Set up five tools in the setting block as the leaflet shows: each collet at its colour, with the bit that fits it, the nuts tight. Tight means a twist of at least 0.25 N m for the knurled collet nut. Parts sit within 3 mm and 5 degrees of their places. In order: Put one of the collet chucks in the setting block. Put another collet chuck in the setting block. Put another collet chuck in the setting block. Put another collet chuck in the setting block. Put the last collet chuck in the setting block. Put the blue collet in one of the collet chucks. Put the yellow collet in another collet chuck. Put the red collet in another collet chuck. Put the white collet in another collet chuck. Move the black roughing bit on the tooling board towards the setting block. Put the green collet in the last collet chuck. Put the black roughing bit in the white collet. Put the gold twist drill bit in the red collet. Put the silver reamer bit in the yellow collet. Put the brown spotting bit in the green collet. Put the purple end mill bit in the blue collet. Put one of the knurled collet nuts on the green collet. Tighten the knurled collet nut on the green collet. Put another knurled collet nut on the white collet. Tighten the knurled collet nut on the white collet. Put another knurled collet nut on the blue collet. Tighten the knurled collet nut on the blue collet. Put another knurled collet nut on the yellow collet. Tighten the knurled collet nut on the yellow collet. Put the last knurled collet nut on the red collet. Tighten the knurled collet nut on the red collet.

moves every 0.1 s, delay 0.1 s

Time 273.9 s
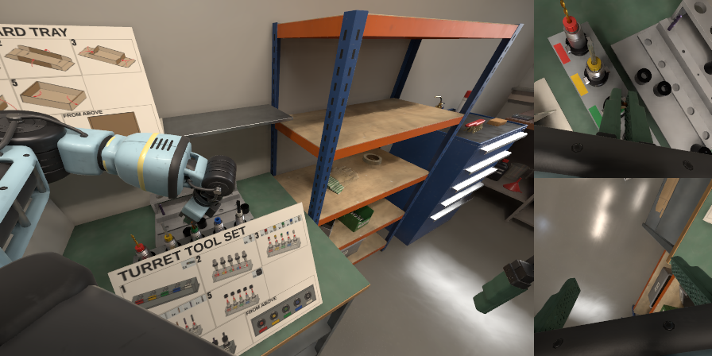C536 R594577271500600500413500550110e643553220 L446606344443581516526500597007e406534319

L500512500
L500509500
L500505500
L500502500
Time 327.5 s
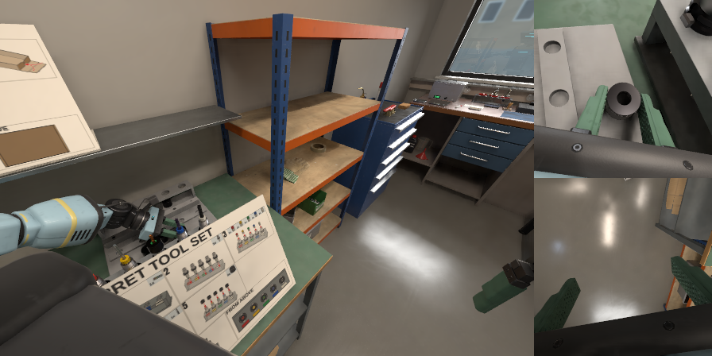C536 R594577271500600500413500550110e643553220 L424645364571567521529500404037e374564291

hold
hold
hold
L500494499
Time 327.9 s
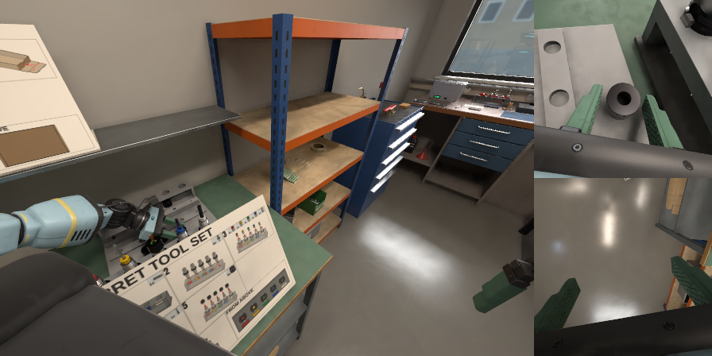C536 R594577271500600500413500550110e643553220 L424645364571567521529500404049e374564291

L500483499
L500478500500500503500
L500481501498500507500
L500488502496500513500
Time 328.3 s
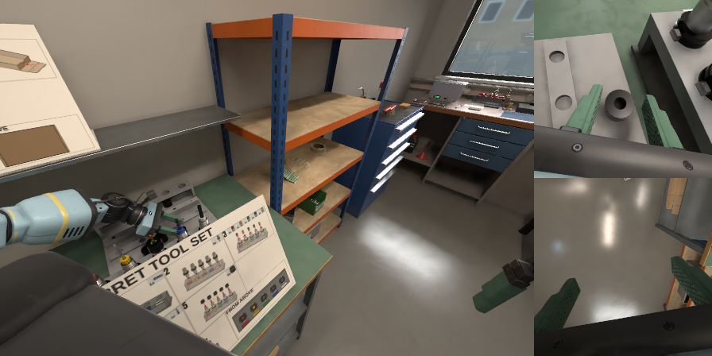C536 R594577271500600500413500550110e643553220 L424638364569569521529500404049e372560289

L500497501494500520500
L499501500492499524500
L498502499492501528500
L496502497491503533500e515497522
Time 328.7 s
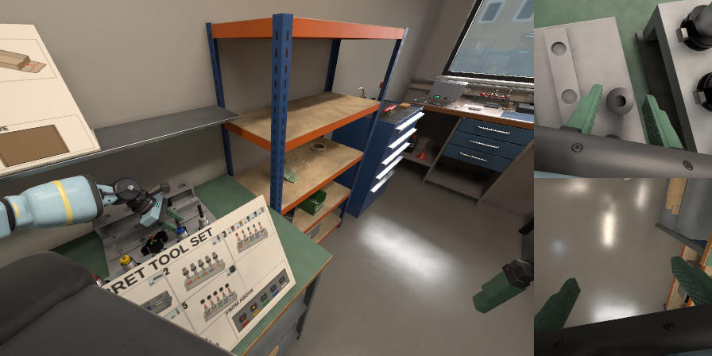C536 R594577271500600500413500550110e643553220 L424637365545588513529499404049e373557290

L494500497493510533500e519497526
L495497499495519530500
L498497500497527521500
L502497501499533510500
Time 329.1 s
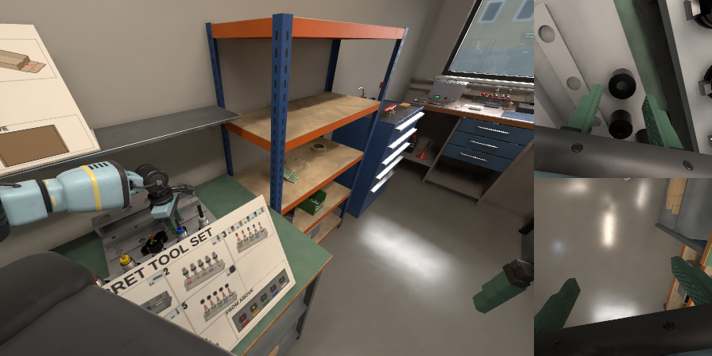C536 R594577271500600500413500550110e643553220 L422636364503600501508501400049e380557300

L502502501500530503500
L502508501500522499500
L502509500499512498500
hold
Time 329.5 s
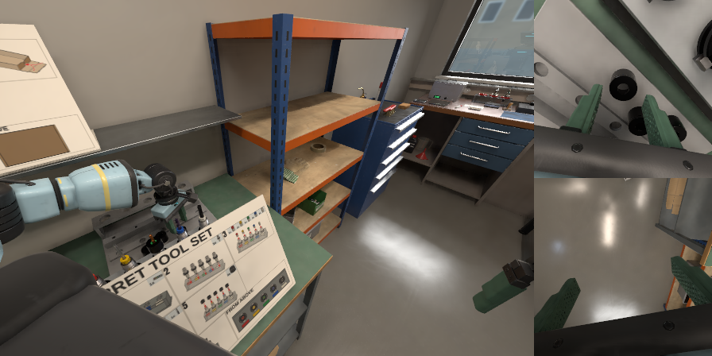C536 R594577271500600500413500550110e643553220 L423638364499600500470500405049e383557303

L500501500
L500500500500500500500
hold
L500506500
L500514499
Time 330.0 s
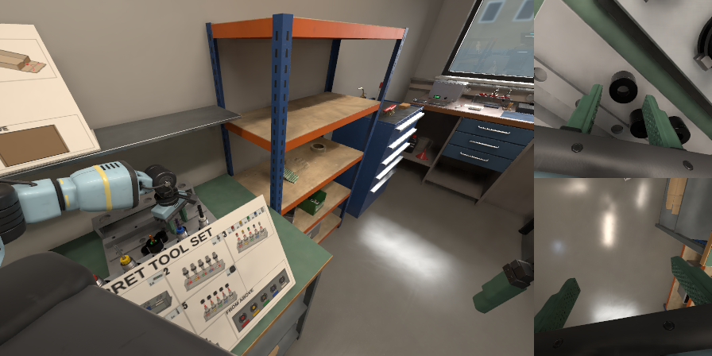C536 R594577271500600500413500550110e643553220 L423638365500600500468500405049e383558303

L499519499
L499519500
L500515500
L500508500500500500460
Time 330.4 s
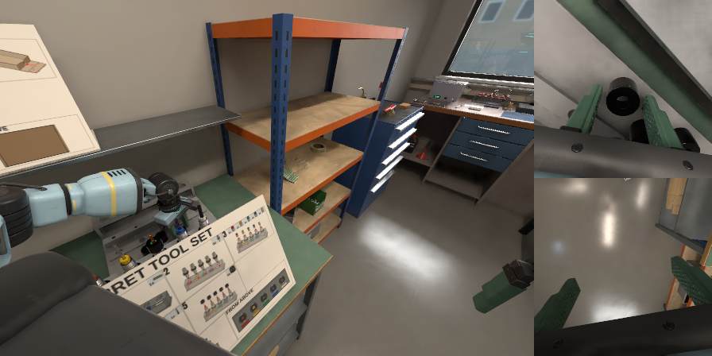C536 R594577271500600500413500550110e643553220 L423646364500600500468500405049e384560304

L500502500500500500460
L501500500500500500460
L501500500500500500490
L500500500500500500490
L500493500500498500490
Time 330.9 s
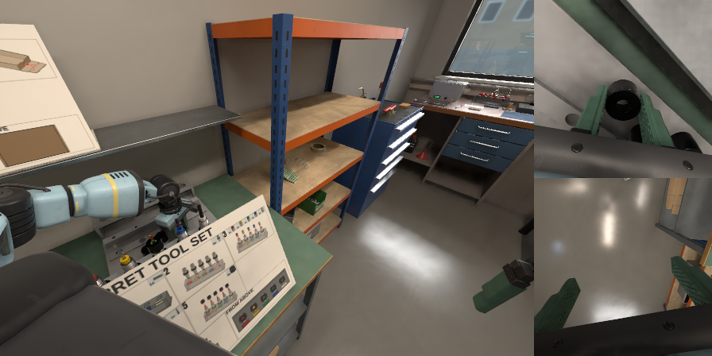C536 R594577271500600500413500550110e643553220 L423647364500600500468500405037e385561305

L499482501501495501500
L500470501501485504500
L502464499501473507500
L505462496500464508500e502487504
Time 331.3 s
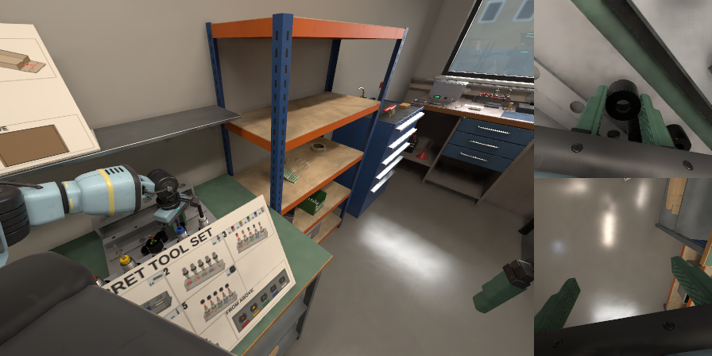C536 R594577271500600500413500550110e643553220 L423640364497600501479500402037e384559304

L509463490499459507500e503487505
L512465486499457505500
L512468485499457502500
L511470487499456501500
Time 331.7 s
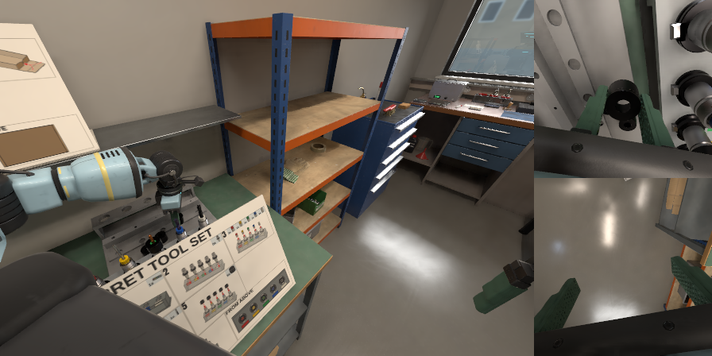C536 R594577271499600500413500550110e643553220 L426624360488599496537501407037e384554305

L510473489499456500500
L510475492500457499500
L509475495501456499500
L509477496502456499500e497492497
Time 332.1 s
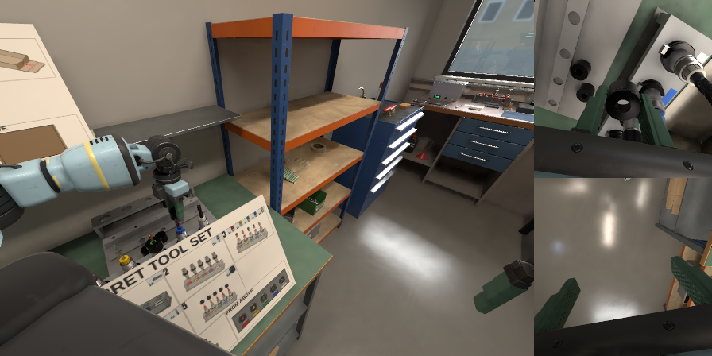C536 R594577271500600500413500550110e643553220 L432610355495599489590500457037e383551304

L509478497502457500500e497492497
L510480498502457500500e498494498
L511482499502456500500e499495499
L513483500502456501500
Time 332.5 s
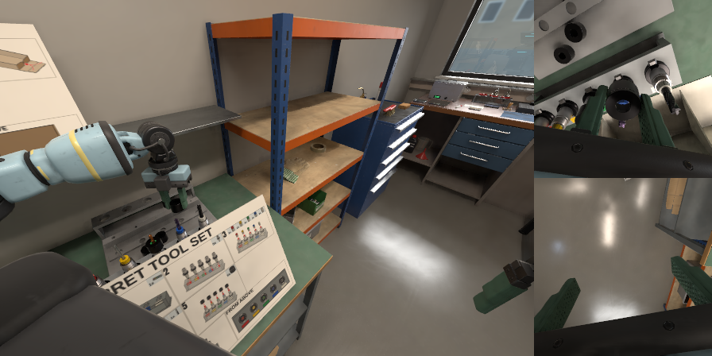C536 R594577271499600500413500550110e643553220 L435602354501600491599500513037e382548303

L515485500502457501500
L517489500502457502500
L519492500502456502500
L521495500501456503500
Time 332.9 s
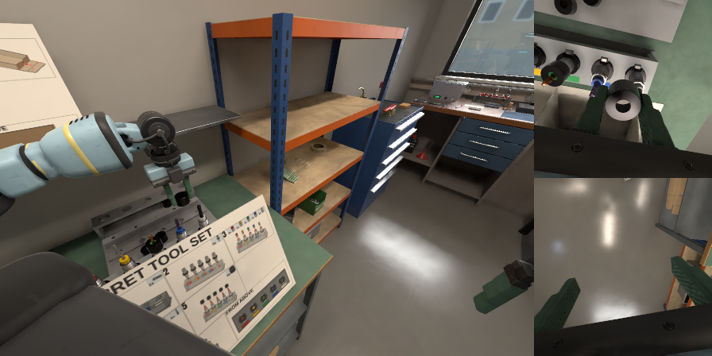C536 R594577271500600500413500550110e643553220 L443595354504600497564500577037e384547305

L522497500501457503500
L519503500501463502500e512497510
L513510500500472502500e509498507
L507510500500483501500
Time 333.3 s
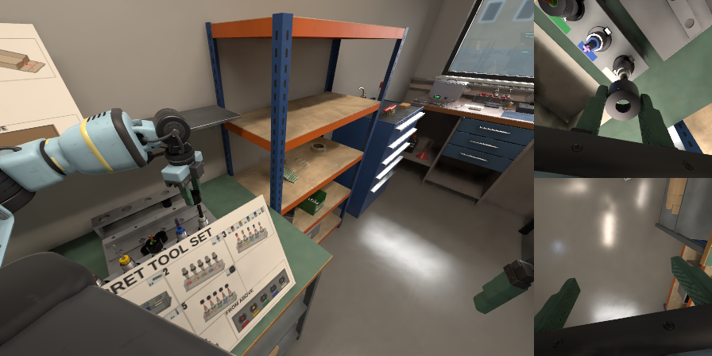C536 R594577271500600500413500550110e643553220 L451595354501600500515500599037e388546309

hold
L501500500
hold
hold
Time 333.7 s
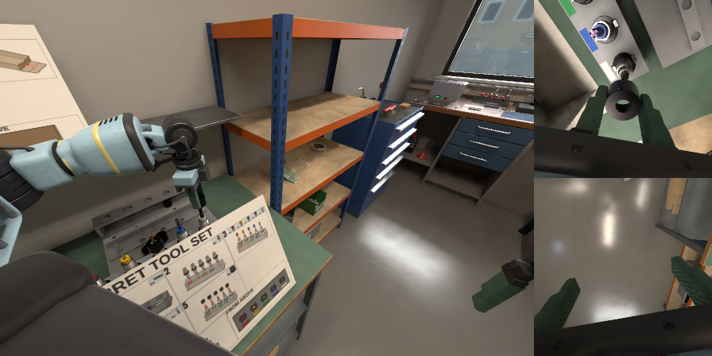C536 R594577271500600500413500550110e643553220 L453598355500600500500500600037e390547310

L498503500
L496509501
L496516501
L498522500
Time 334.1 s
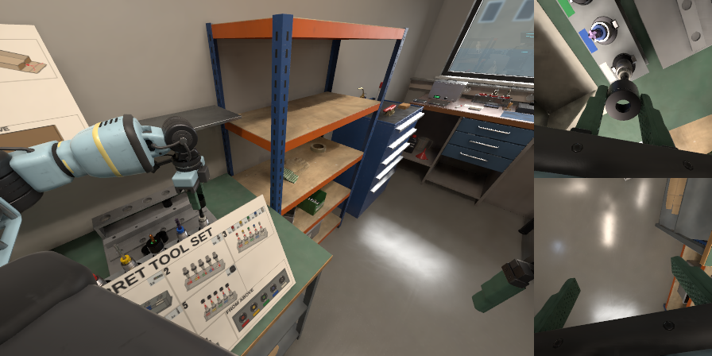C536 R594577271499600500413500550110e643553220 L452600355500600500500500600037e389547310

L500525500
L500525500
L500521500
L500516500
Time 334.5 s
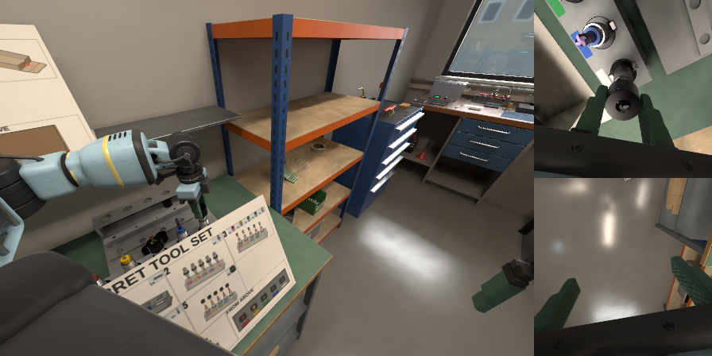C536 R594577271499600500413500550110e643553220 L451610355500600500500500600037e389551310

L500512500
L500510500
L501507500500499500500
hold
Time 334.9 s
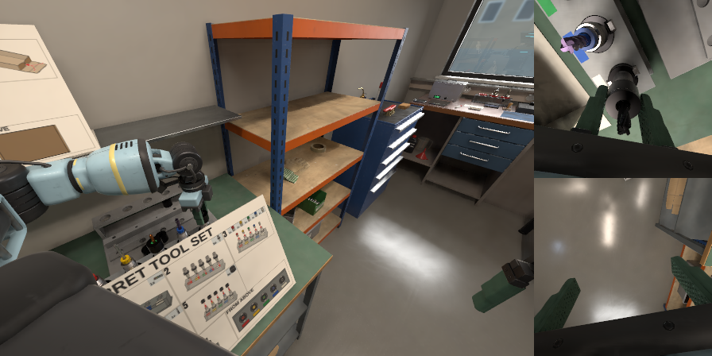C536 R594577271500600500413500550110e643553220 L451617355500600500500500600037e389553310

L500501500500515500500
L500501500500538500500
L500501499500552500500e499498500
L500501499500556500500
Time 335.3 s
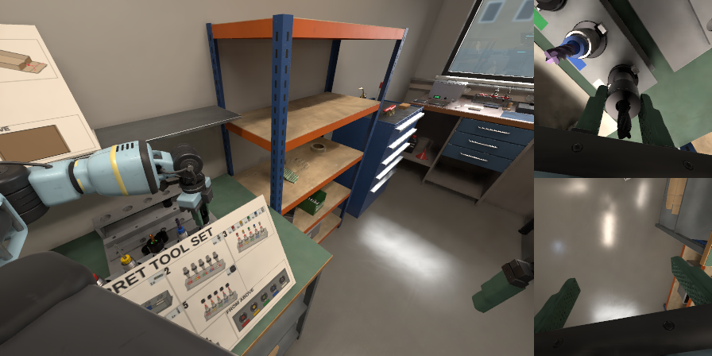C536 R594577271500600500413500550110e643553220 L451617355500600500526500597037e389553310

L500501499500556500500
L500501499500556500500
L500501499500557500500e500498500
L500501499500557500500
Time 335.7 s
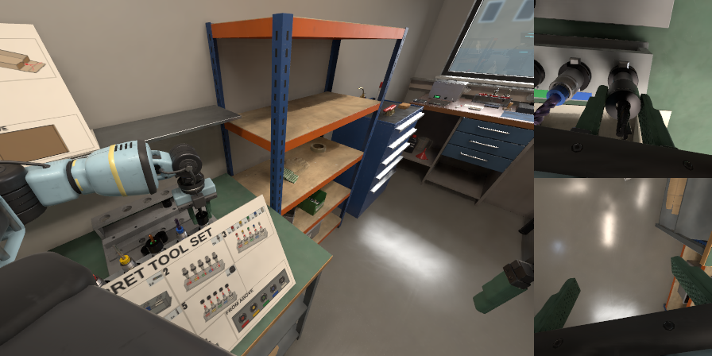C536 R594577271500600500413500550110e643553220 L451617355500600500589500545037e389553309

L500501500500557500500
L499501500500556500500
L499501500500556500500e500498500
L499501500500556500500
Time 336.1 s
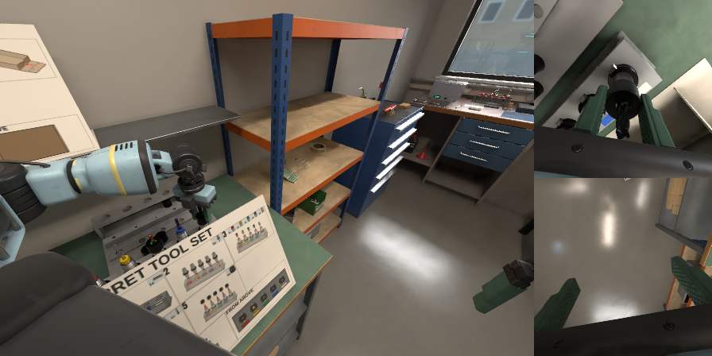C536 R594577271499600500413500550110e643553220 L451617355500600500588500452037e389552310

L499501500500556500500
L499501500500556500500
L499501500500556500500e500498500
L499501500500557500500
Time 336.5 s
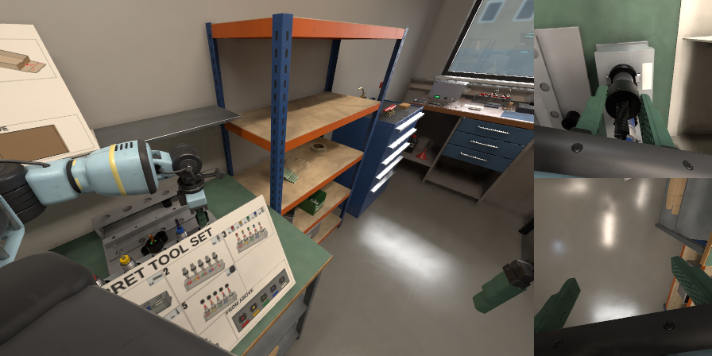C536 R594577271499600500413500550110e643553220 L451617355500600500533500406037e389552310

L499501501500556500500
L500501501500556500500
L500501501500556500500
L500501501500556500500e500497500
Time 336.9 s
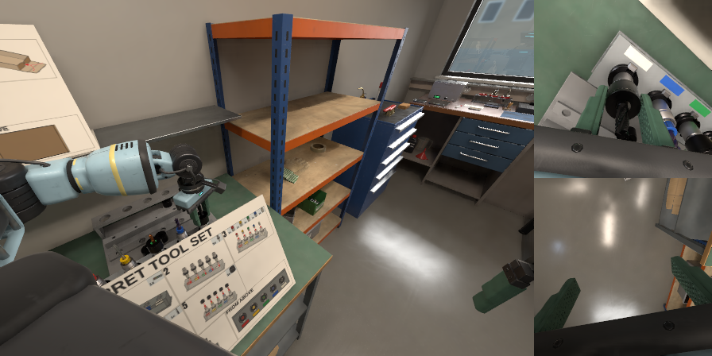C536 R594577271499600500413500550110e643553220 L451617355500600500442500419037e389552310

L500501501500556500500
L500501501500557500500
L500501501500557500500
L500501501500556500500
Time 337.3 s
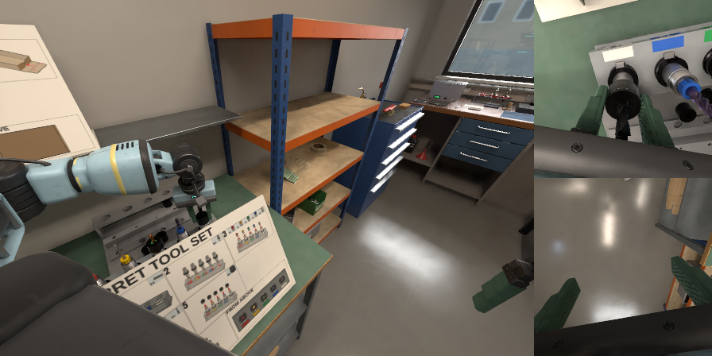C536 R594577271499600500413500550110e643553220 L451617355500600500402500480037e389551310

L500501501500556500500e501498501
L501501501500556500500
L501501501500541500500
L500501501500519500500
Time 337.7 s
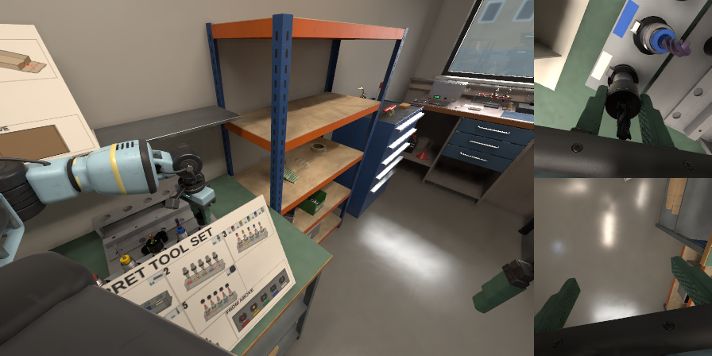C536 R594577271499600500413500550110e643553220 L451617355500600500420500561037e389551310

hold
hold
L500501501500499500510
hold
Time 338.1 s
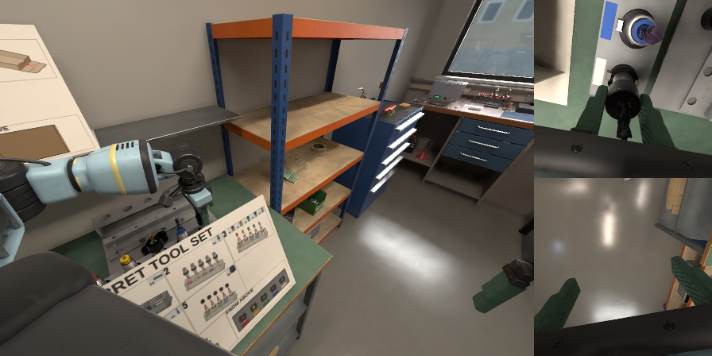C536 R594577271500600500413500550110e643553220 L451617355500600500432500573037e389551310

hold
L501500500
hold
L500500500500485500500
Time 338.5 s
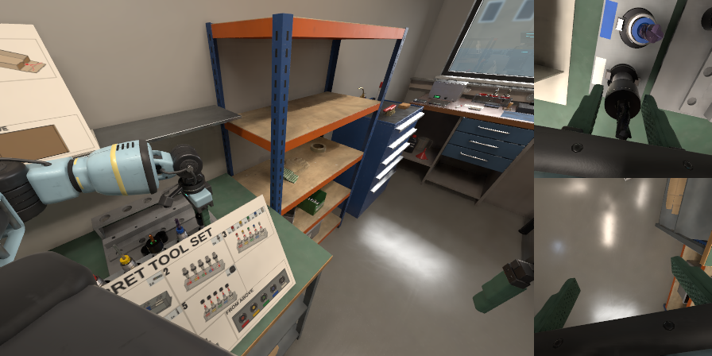C536 R594577271500600500413500550110e643553220 L451617355500600500431500573047e389551310

L499500500500462500500
L499500499500447500500e499498499
L500499499500443500500
L500499500500443500500
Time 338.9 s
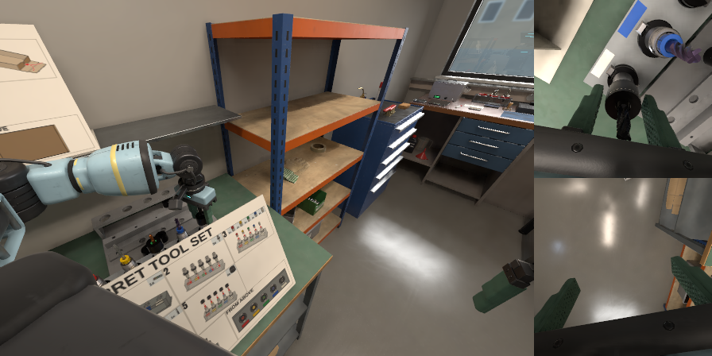C536 R594577271500600500413500550110e643553220 L451617355500600500405500532047e389551310

L500500500500443500500
L500500500500443500500
L500500500500443499500e499498500
L500500500500443500500
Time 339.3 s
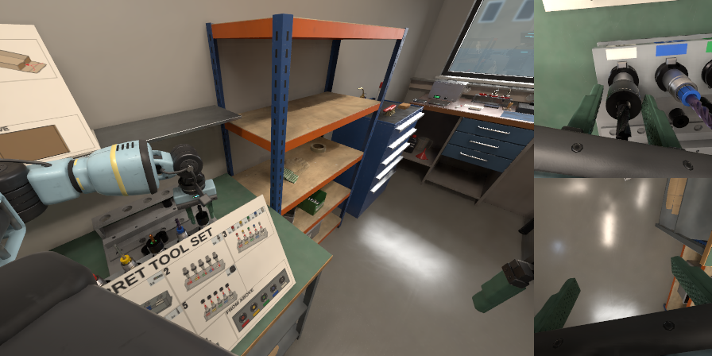C536 R594577271499600500413500550110e643553220 L451617355500600500414500449047e389552310

L500500500500443500500
L500500500500443500500
L500501500500442500500
L500500500500443500500e500498500
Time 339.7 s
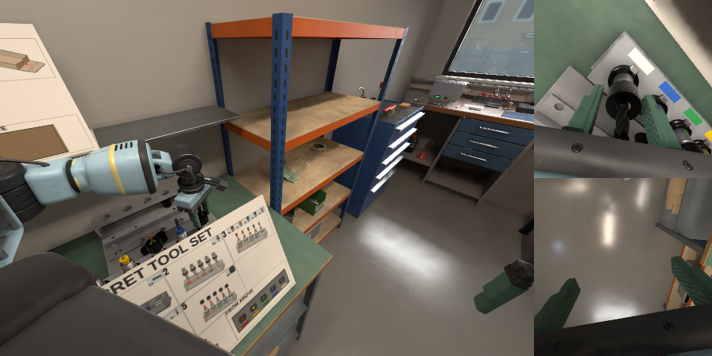C536 R594577271500600500413500550110e643553220 L451617355500600500483500401047e389552310

L500500500500443500500
L500499500500443500500
L500500500500443500500
L500500500500442500500
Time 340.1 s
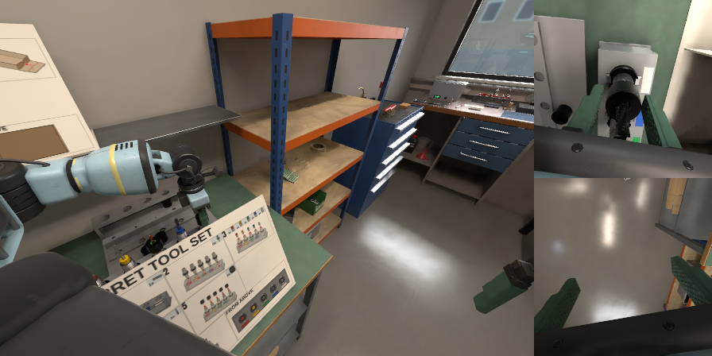C536 R594577271500600500413500550110e643553220 L451617355500600500564500423047e389552310

L500501500500443500500e500499500
L500500500500443500500
L500499500500443500500
L500500500500443500500
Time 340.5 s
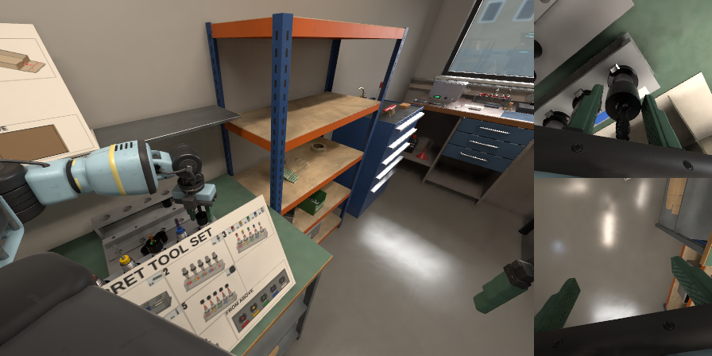C536 R594577271500600500413500550110e643553220 L451617355500600500599500510047e389552309

L500501500500443500500
L500500500500443500500e500498500
L500500500500443500460
L501500500500458500460
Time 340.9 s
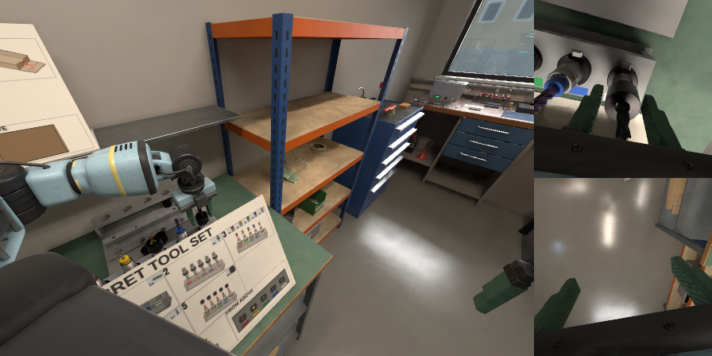C536 R594577271500600500413500550110e643553220 L451617355500600500565500576047e389552309

L500501499499481500460
hold
hold
L500501500500515500500
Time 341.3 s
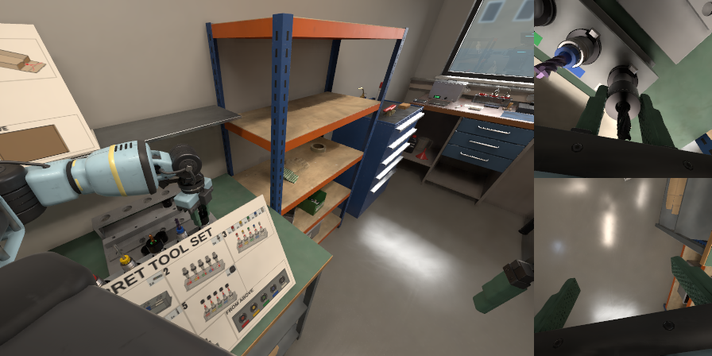C536 R594577271500600500413500550110e643553220 L451617355500600500532500595037e389552309

L500501500500538500500
L500501500500553500500
L500501500500557500500e501497501
L500501500500557500500
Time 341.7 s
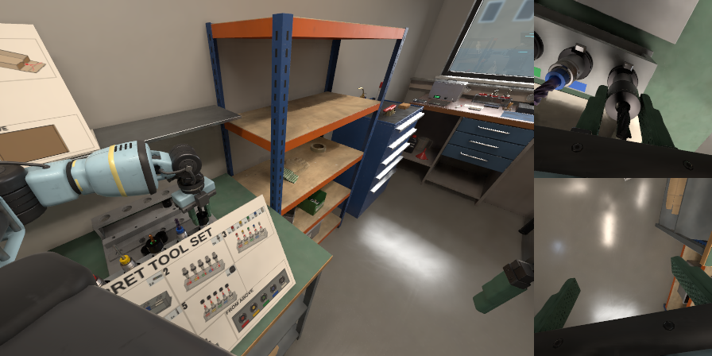C536 R594577271499600500413500550110e643553220 L451617355500600500572500569037e389553309

L500501500500557500500
L500501500500557500500
L500501500500557500500
L500501500500557500500e500497500
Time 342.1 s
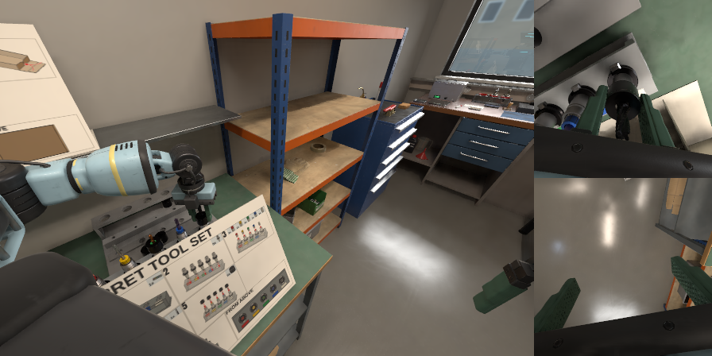C536 R594577271499600500413500550110e643553220 L451617355500600500600500490037e389552310

L499501500501557500500
L499501500501557500500
L499501500500557500500
L499501500500557500500
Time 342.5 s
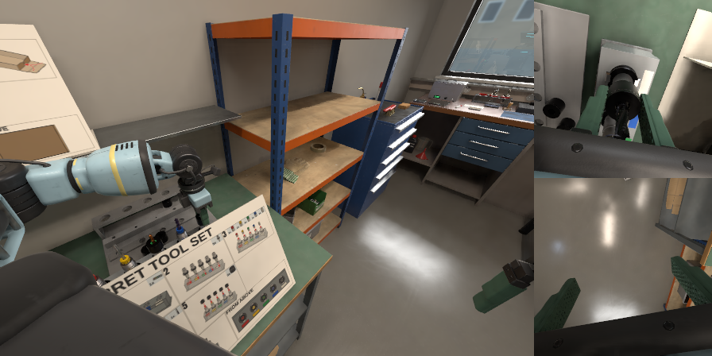C536 R594577271499600500413500550110e643553220 L451617355500600500548500412037e389552310

L499501500500557500500e500497500
L499501500500557500500
L500501501500557500500
L500501501500557500500
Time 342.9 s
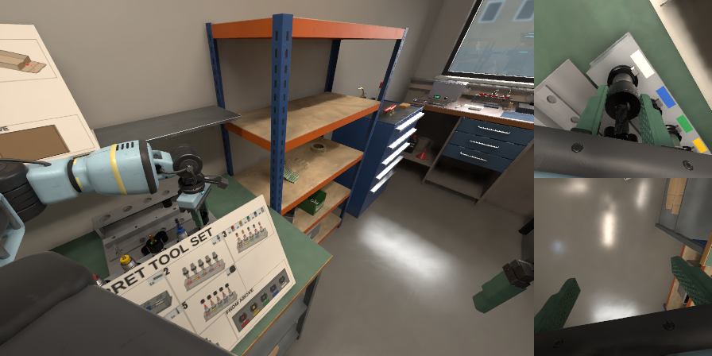C536 R594577271500600500413500550110e643553220 L451617355500600500475500403037e389551310

L499501501500557499500
L500501501500557499500e499497500
L500501501501557500500
L500501501501557500500
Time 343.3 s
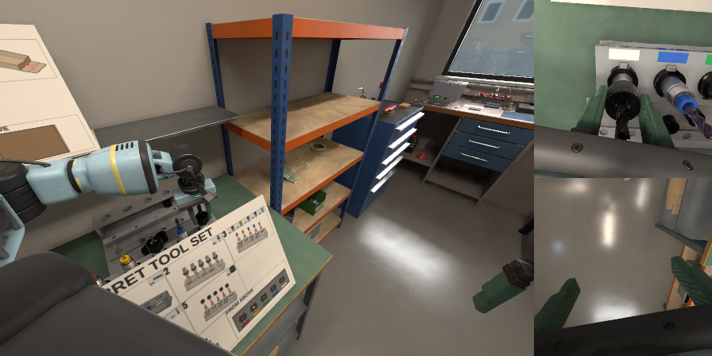C536 R594577271499600500413500550110e643553220 L451617355500600499410500456037e389551310

L500501501500557499500
L500501501500557500500
L501501501500557500500e501498500
L501501501500542500500
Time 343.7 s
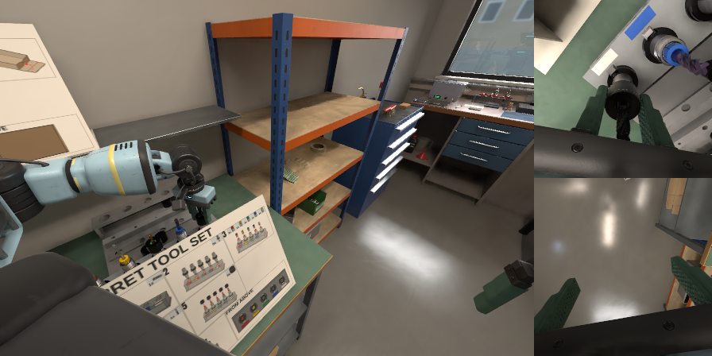C536 R594577271500600500413500550110e643553220 L451617354500600500408500540037e389551310

L501501501500519499500
hold
hold
L501501501500499500510
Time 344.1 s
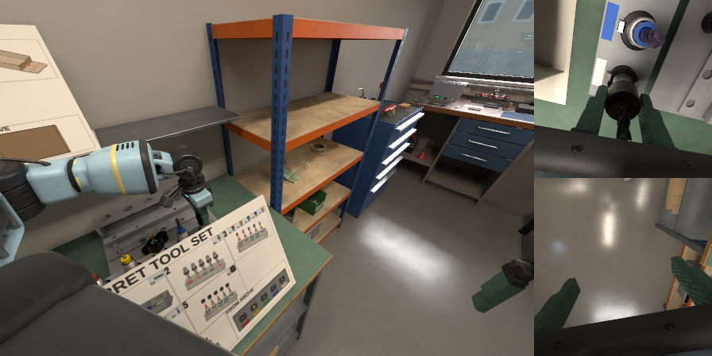C536 R594577271499600500413500550110e643553220 L451617355500600500430500571037e389551310

hold
hold
L500499500500485499500
L500499500500462500500
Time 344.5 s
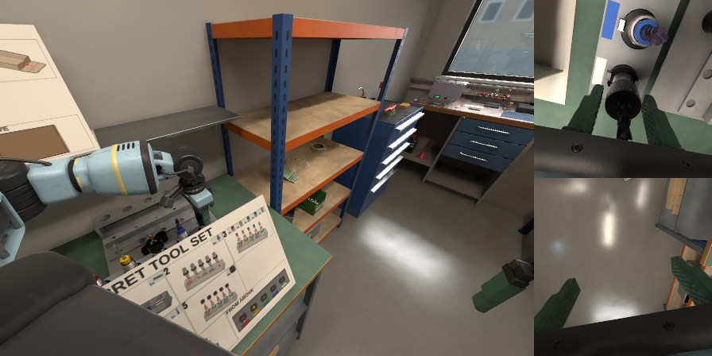C536 R594577271499600500413500550110e643553220 L451618355500600500430500571047e389551310

L500500500500447500500
L500500500500443500500e500499500
L500500500500443500500
L500500500500443500500
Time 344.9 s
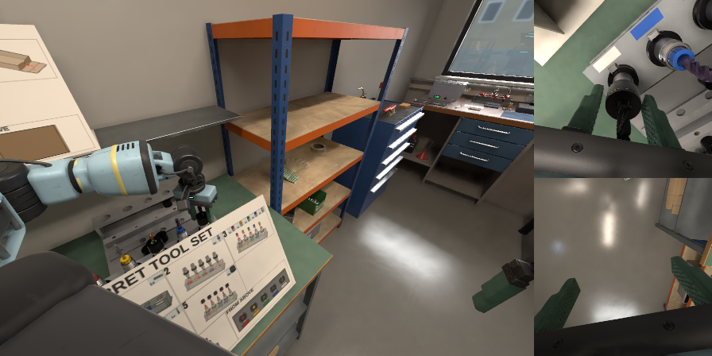C536 R594577271500600500413500550110e643553220 L451618355500600500400500509047e389552310

L500501500500443500500
L500500500500443500500e499499500
L500500500500443499500
L500500500500443499500
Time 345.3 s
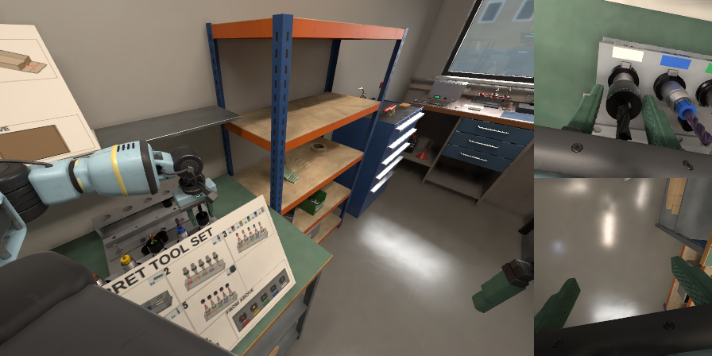C536 R594577271499600500413500550110e643553220 L451618355499600500429500430047e389552310

L500499500500443500500
L500500500500442500500e500498500
L500501500500442500500
L500500500500443500500
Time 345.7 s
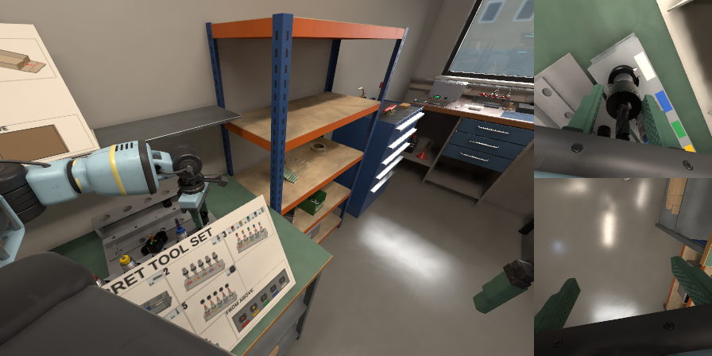C536 R594577271500600500413500550110e643553220 L451617355500600500507500400047e389552310

L500500500499443500500
L500500500500443500500
L500501500500443500500e500498500
L500500500500443500500
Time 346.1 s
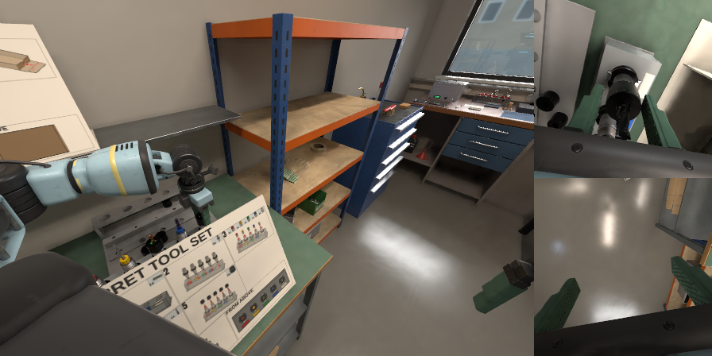C536 R594577271500600500413500550110e643553220 L451617355500600500581500441047e389552310

L500499500500443500500
L500500499500443500500
L500500500500443500500
L500500500500443500500e501499501
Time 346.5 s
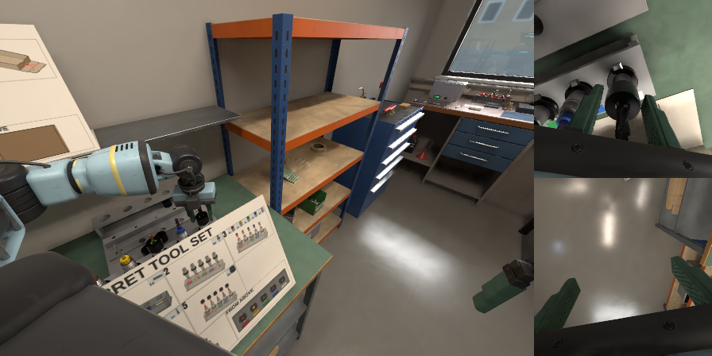C536 R594577271499600500413500550110e643553220 L451617355500600500597500523047e389552310

L500500500499443500500
L500500500500443500460
L500501500500457500460
L500500500500481500463
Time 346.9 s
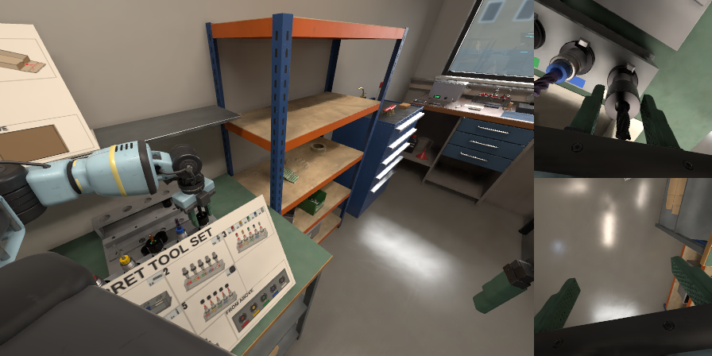C536 R594577271500600500413500550110e643553220 L451617355500600500545500589037e389553310

hold
hold
L500500500500515500500
L501500500500538500500
